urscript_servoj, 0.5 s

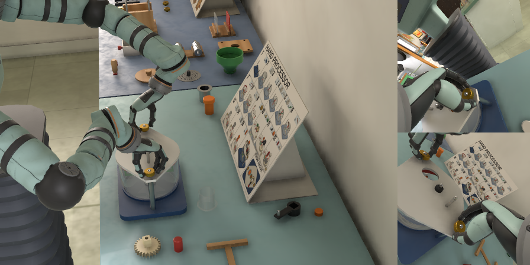R joints 50 50 -71 118 50 -76 84, 414 -103 137, -1 -1 -100, 92 39 -1, 28, tips 12 18 104, 20 58 105, 5 59 105. L joints 68 34 -77 71 146 -106 -78, 413 107 138, 0 1 -100, 92 40 0, 27, tips 14 -18 105, 20 -58 106, 6 -58 105. Torso joints 375. Base. Camera 401 -1394 1082, 9 83 -55, 99 -13 -4
servoj([0.8678, 0.8686, -1.2341, 2.0626, 0.8727, -1.3266, 1.4688]) # right
rq_move(168) # right
set_thumb([0.012, 0.018, 0.104]) # right
set_index([0.020, 0.058, 0.105]) # right
set_middle([0.005, 0.059, 0.105]) # right
servoj([1.1806, 0.5983, -1.3442, 1.2462, 2.5521, -1.8422, -1.3595]) # left
rq_move(169) # left
set_thumb([0.014, -0.018, 0.105]) # left
set_index([0.020, -0.058, 0.106]) # left
set_middle([0.006, -0.058, 0.105]) # left
set_torso([0.375])
set_base([0.000, 0.000, 0.0000])

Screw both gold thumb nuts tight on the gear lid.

servoj([1.1329, 0.9598, -1.4725, 1.7876, 1.8070, -0.7070, -0.3249]) # right
rq_move(134) # right
set_thumb([0.013, 0.014, 0.104]) # right
set_index([0.020, 0.064, 0.105]) # right
set_middle([0.005, 0.064, 0.105]) # right
servoj([1.0457, 0.8915, -1.3083, 1.6528, 2.1172, -1.0241, -0.7384]) # left
rq_move(134) # left
set_thumb([0.013, -0.013, 0.105]) # left
set_index([0.020, -0.065, 0.106]) # left
set_middle([0.006, -0.065, 0.105]) # left
set_torso([0.374])
set_base([0.000, 0.000, -0.0001])
